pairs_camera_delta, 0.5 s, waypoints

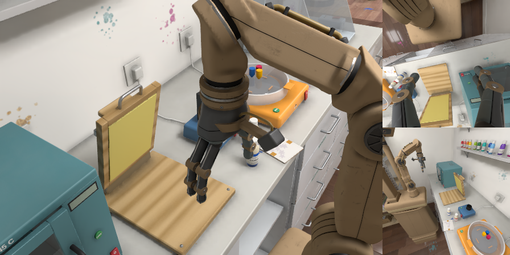R 47 62 519, 5 80 60, -72 45 -53, 97, tips 0 -56 123, 10 55 124, -10 55 124. Camera 744, -6 -79 -61

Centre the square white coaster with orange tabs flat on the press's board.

position x=+25 y=-11 z=+54 rotation rx=-1.1 ry=+14.9 rz=+13.8 grip=-9 thumb thumb_x=+0 thumb_y=+6 thumb_z=+0 index index_x=+0 index_y=-5 index_z=-1 middle middle_x=+0 middle_y=-5 middle_z=-1
